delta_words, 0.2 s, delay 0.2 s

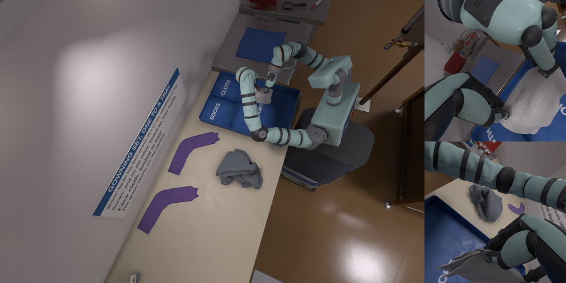R 222 957 693, -2 100 1, -52 0 -86, 0, tips 7 32 104, 18 39 104, 3 44 107. L 140 958 740, -2 100 1, -50 0 -87, 0, tips 15 -30 105, 18 -42 105, 3 -40 104. Base. Camera 1213, -9 92 39, 100 10 0

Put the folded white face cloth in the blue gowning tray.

R left 44 down 11 away 17 tipaway 3 tipleft 4t512540474i497475483m502480488 L left 46 down 11 away 11 tipaway 1 ccw 3 tipleft 4t505458472i497528481m502511492 B500500500
